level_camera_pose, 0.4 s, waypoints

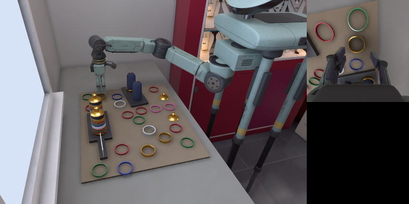R -256 617 1031, 1 100 0, -11 0 99, 69. Base. Camera 691, 2 56 83, 100 -4 0
R436654508501600500489500599069 B500500500

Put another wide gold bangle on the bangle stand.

R432659506500600500490500599069
